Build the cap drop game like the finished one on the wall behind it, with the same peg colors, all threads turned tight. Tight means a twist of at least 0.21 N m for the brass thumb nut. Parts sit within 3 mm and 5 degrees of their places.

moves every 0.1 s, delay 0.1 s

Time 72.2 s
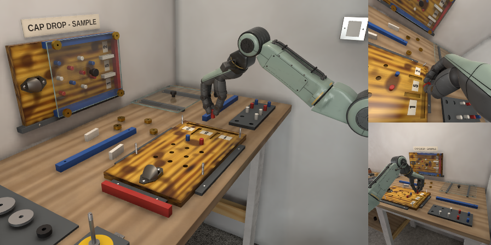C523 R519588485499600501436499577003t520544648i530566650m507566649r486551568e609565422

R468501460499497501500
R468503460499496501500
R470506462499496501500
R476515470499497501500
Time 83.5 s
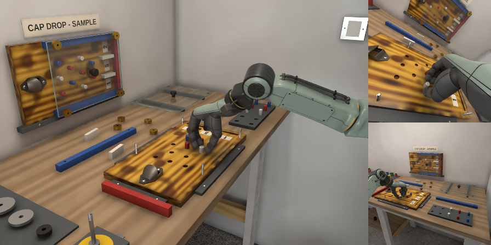C523 R511602453489599503431490571025t519534648i531578650m508578649r486549574e623567413

R514471526500499499500t500503500r500500504
R521482537500499498500t500503500
R525492544500500498500
R526498547500500498500
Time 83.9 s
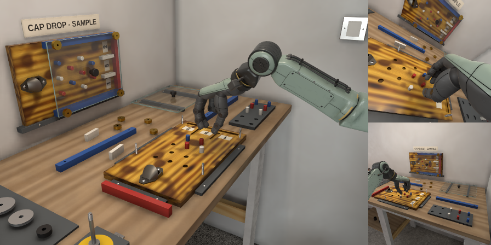C523 R517590464490599503430491571024t519534648i531577650m508577650r486548579e622567413

R526500547500499498500
R527500546500499498500
R527500546500500498500
R526500546500500498500
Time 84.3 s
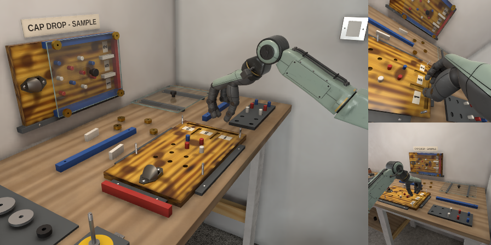C523 R529590484492600502429493570023t519535649i531577650m508577650r486548580e620567415

R526500547500500498500
R526499547500499498500
R526500546500499497500
R526500546
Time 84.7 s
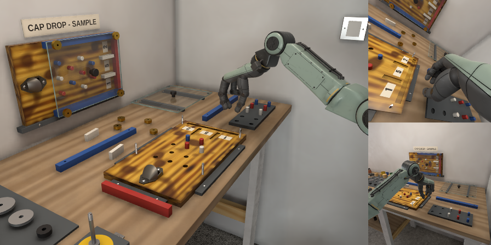C523 R540590505495600501428496569023t519535649i531577650m508577650r486548580e615566422

R526500546500500498500
R526500546500500498500
R526500546500500498500
R525501543500499498500
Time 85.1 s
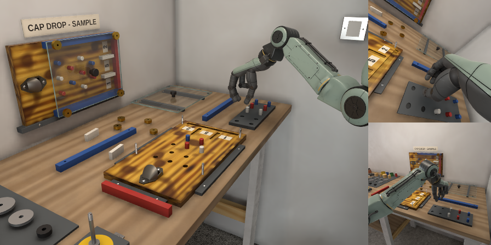C523 R552590525497600500427498568023t519535649i531577650m508577650r486548580e612564435

R521504537
R514510526501500499500
R508512514
R503507505
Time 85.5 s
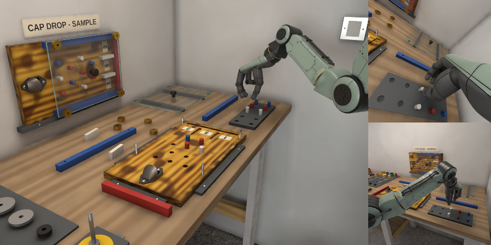C523 R561592542499600499426500568023t519535649i531577650m508577650r486548580e612560447

hold
R500500499
hold
R499503499
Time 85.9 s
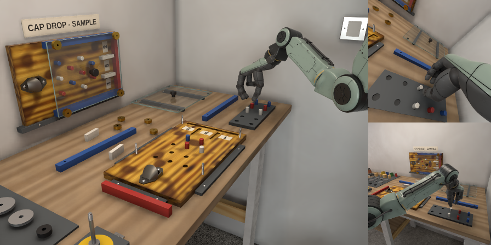C523 R562594543499600500426500568023t519535649i531577650m508577650r486548580e612560447

R497511498
R496518498
R498520498
R500517499
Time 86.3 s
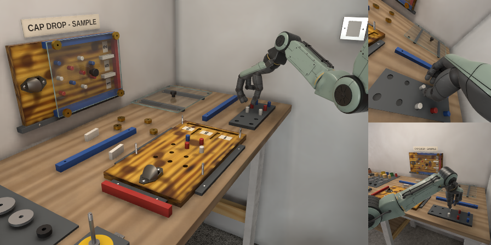C523 R561599542500600500426500568023t519535649i531577650m508577650r486548580e612561446

R500512500500500500500
R500507500t500502500i500498500m500497500
R500503500t500504500i500496500m500495500
R500502500t500504500m500495500
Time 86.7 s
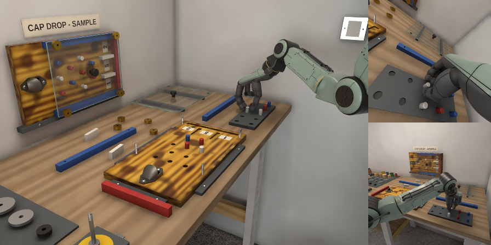C523 R561604542500600500426500568022t519535649i531577650m508576650r486548580e612561444

Rt500504500i500496500m500494500
Rt500504500i500496500m500495500
Rt500504500i500496500m500494499
Rt500504500i500496500m500494499
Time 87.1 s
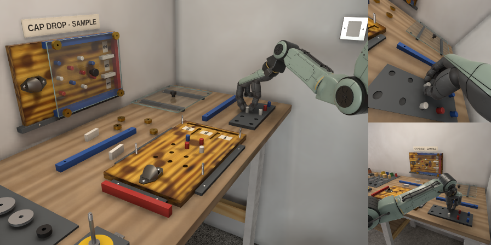C523 R561605542500600500426500568011t520541649i531572650m508569650r486548580e612561444

Rt500504500i500496500m500495500
Rt500501500i500501500m501500500
R500496500t500505498i499499499m500500499r500500499
R500486500t501509497i499497499m500498498r500500496
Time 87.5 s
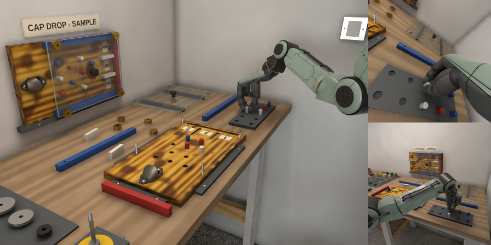C523 R561605542500600500426500568005t520542649i531569650m508565650r486548580e612561444

R496475497t501511496i499494498m499496497
R490467490500501500500t501509497r500500496
R482467481500502500500t500509497i499493497m500496498r500500497
R473477471499504500500i499493498m500498500r500500497
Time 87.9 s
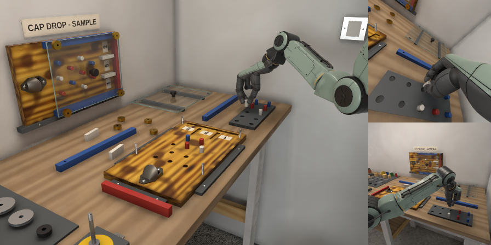C523 R559595540499600500427499568002t520546648i531570650m507564648r486548576e611561445

R466488464499505500500t501508498r500501497
R463496462499504501500r500501497
R463499462500504501500i498492497r500501497
R464500462500505501500
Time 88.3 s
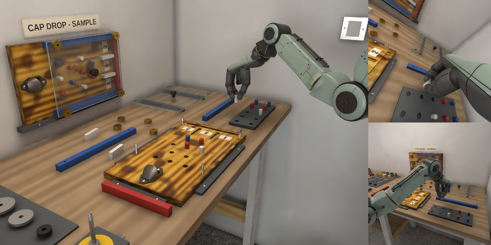C523 R545588526499600500431499573000t519547648i532570650m507562648r486549572e609563437

R464500461499505501500i498491497r500501497
R464500462499504501500
R464500462500504501500
R464500462500504501500r500501499
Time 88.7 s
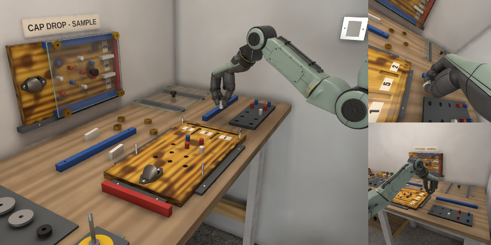C523 R529588509498600500437499578000t519547648i531570650m507562648r486550568e607564430

R464500462499504501500
R464500462499504501500
R464500462499504501500
R463500462500505501500
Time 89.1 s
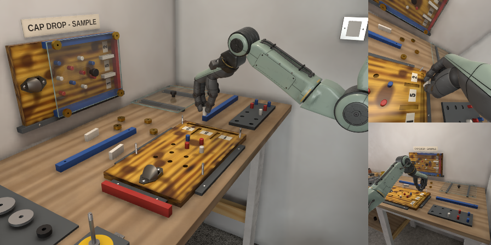C523 R513588492497600500442498582000t519546648i531570650m507562648r486551567e603564426

R463501462500505501500
R464503462499504501500
R467508465499504501500
R475518473500503501500
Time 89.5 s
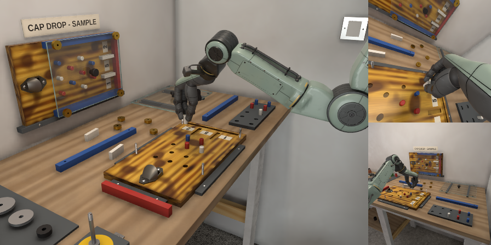C523 R497589475496600500449498586000t519546648i531569650m507562648r486551567e594562423

R483524482
R493524492
R499518498499500501500t502508498i498491497m501500501
R501509500
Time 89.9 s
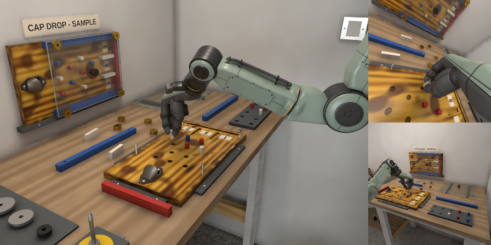C523 R489598466496600501451497587000t519546648i531569650m507562648r486551567e591562421

hold
hold
R501502500t502507498
R502504500501500501500t502505498i498493497m500501500
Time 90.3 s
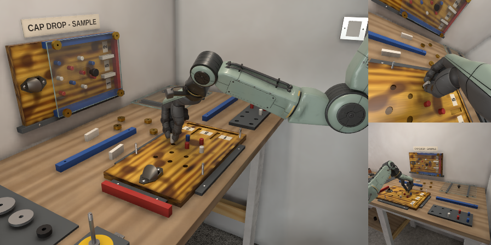C523 R489600466495600500451498587001t520546648i532569650m508563649r486551567e592562421

R501507500
R500508499i498493498
hold
R500502500
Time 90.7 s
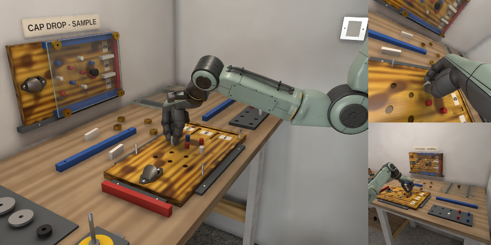C523 R489603466494600500451497587002t520545648i531569650m508563649r486551567e593562421

hold
hold
R500501500t501504499i498495498
R500503500t500501499i499498499
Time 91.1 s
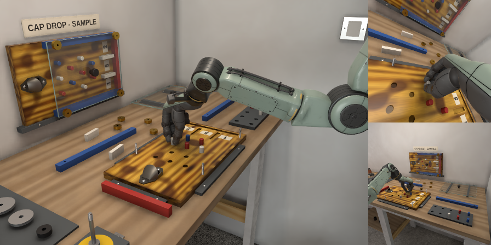C523 R489603466494600501451497587002t520545648i531569650m508563649r486551567e594562420

Rt500499500i500501500
Rm500501500
Rt500499500i500501500m500502500
Rt500499500m500503500
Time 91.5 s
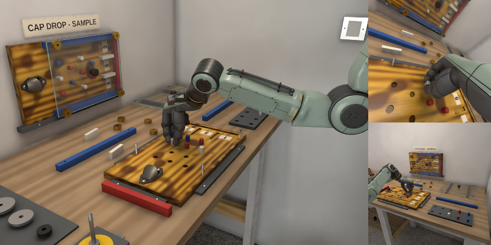C523 R489604466494600501451497587004t520544648i531571650m508563648r486551567e594562420

Rt500497500i500502500m500505501
R500496500t500493500i500506500m500511501r500499504
R501486500t500490501i500507500m500513501r500499506
R504476503t499494501i499504500m500509501r500499506
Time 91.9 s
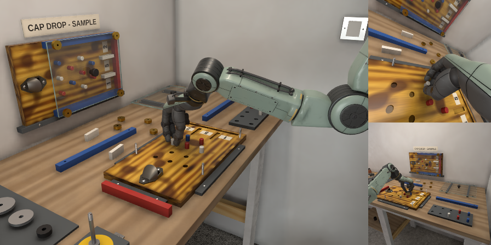C523 R490603466494600501451497587015t520539648i531575650m508571649r486551569e594562420

R511471510t499498500r500499507
R521473518i500499500r500499506
R531482526499499499500r500499505
R538491531
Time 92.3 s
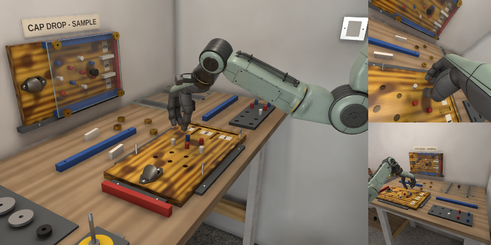C523 R496591471494600500451497587023t519535648i531578650m508578650r486549578e595563422

R540496533500499499500
R540499532
R539500532500500498500
R539500532
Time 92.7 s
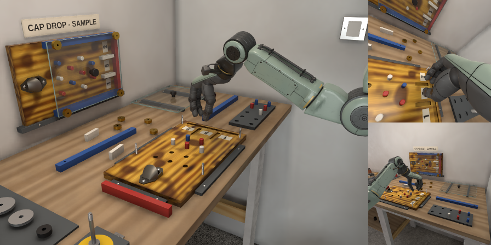C523 R514590486495600500450498586023t519535648i531577650m508578650r486549579e604565423

R539501533501499499500
R539500533501499499500
R540500532
R539500532500500499500
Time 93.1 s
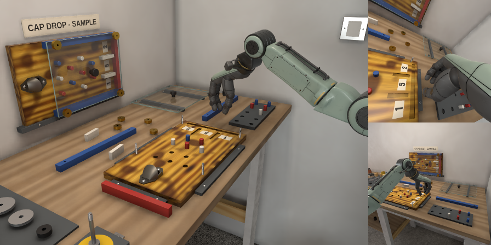C523 R531590500496600500449498586023t519535648i531577650m508578650r486549579e611565423

R539500533500499498500
R539500533
R540500532
R540500532501500499500
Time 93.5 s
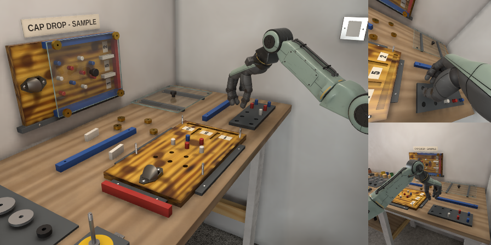C523 R548590515498600499448500585023t519535648i531577650m508578650r486549579e613566425

R539500533501499499500
R538500532
R536502530500500498500
R531505525
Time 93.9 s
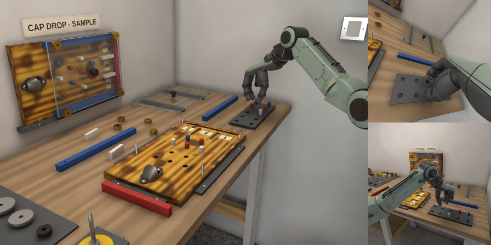C523 R565590529498600500447499585023t519535648i531577650m508578650r486549579e615565431

R521510517
R512511510501499499500
R505507504
hold
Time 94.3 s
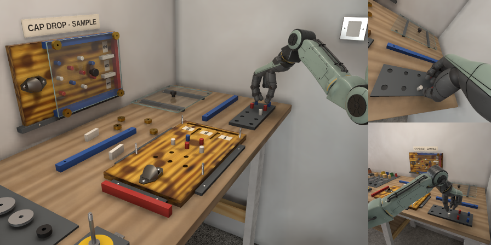C523 R574594536500600500446500584023t519535648i531577650m508578650r486549579e616564435

hold
hold
R497509498
R495517498
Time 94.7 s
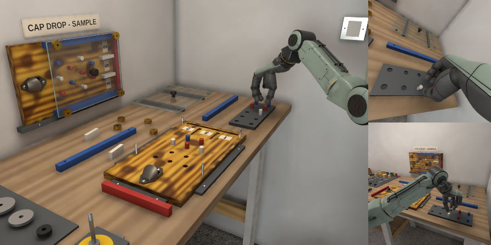C523 R574594536500600500446500584023t519535648i531577650m508578650r486549579e616564434

R497520498
R499518500
R500514500
R500509500t500501501i500497500m500498500
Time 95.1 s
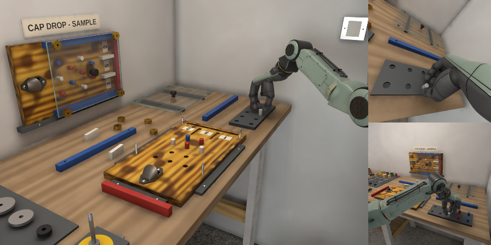C523 R572603535500600500446500584023t519535648i531577650m508578650r486549579e616565432

R500504500t500504501i500494500m500494500
R500502499t500504500i500494500
Rt500506500i500493500m500494500
Rt500506500i500493500m500494500
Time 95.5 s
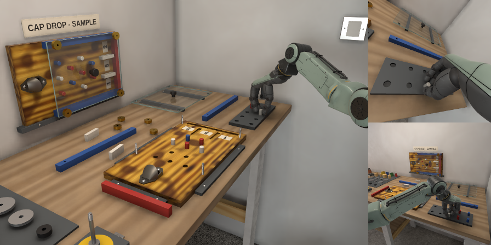C523 R572605535500600500446500584014t519539649i531571650m508572650r486549579e617565431

Rt500505500i500493500m500494500
Rt500506499i499493499m500494499
Rt500504499i499497499m500498499
Rt501508497i499497498m500498498r500500499
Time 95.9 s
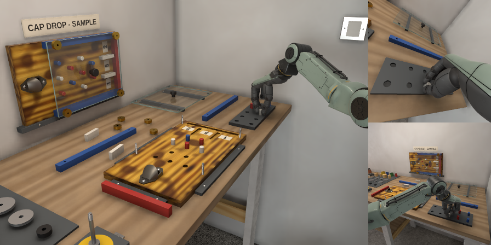C523 R572605535500600500446500584005t519542649i531565651m508567651r486549579e617565431

R500498500t501513496i499496498m500496497r500500496
R500489500t501513496i499494498m500494497
R498478498r500500496
R492469492i498494498r500500497
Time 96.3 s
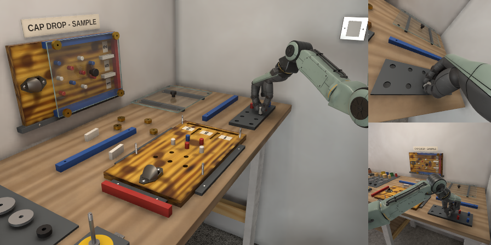C523 R572601535500600500446500584003t519544649i531565650m508568650r486549576e616565432

R485466484500501500500r500500497
R476474473r500501497
R469485465
R465493461499500499500r500501497
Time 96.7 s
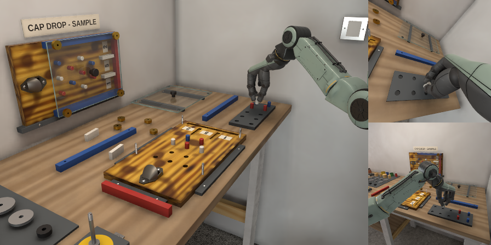C523 R564589526500600501447499585003t519544649i531565650m508568650r486549572e615565430

R464497461499501499500
R464500461r500501497
R464501461
R465501460499500500500
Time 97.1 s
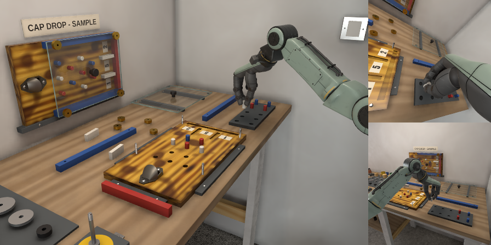C523 R549588509502600500448500585003t519544649i531565650m508568650r486551569e615566423

R465500461499501500500
R464499461
R464500461
R465500461499500500500
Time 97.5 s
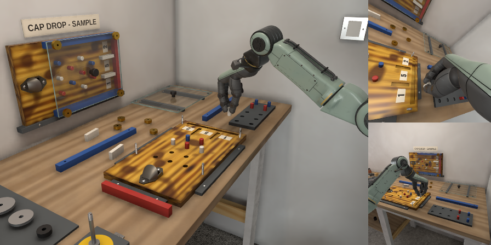C523 R533588491502600500449501586003t519544649i531565650m508568650r486551568e614566420

R465500461
R464500461500501500500
R464501461
R464500461499500500500
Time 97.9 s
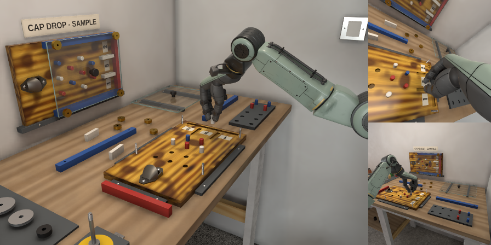C523 R518588473503600501450501587003t519544649i531565650m508568650r486551568e609566419

R465500461
R465499461499500500500
R465500461499501499500
R464502461
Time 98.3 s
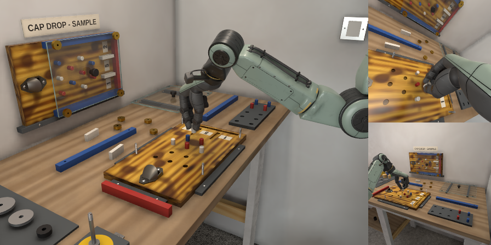C523 R502588456503600500451502587003t519544649i531565650m508568650r486551568e599564418

R466506462
R473515469
R481523478
R490524489
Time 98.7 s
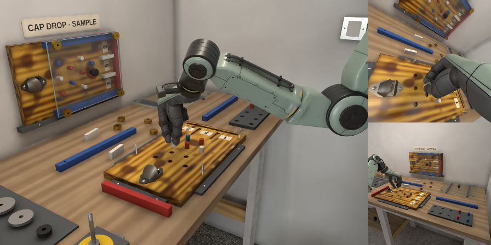C523 R489593441504600500451502587003t519544649i531565650m508568650r486551568e587561415

R497520498
R501512501
R501504501
R501501500500501500500
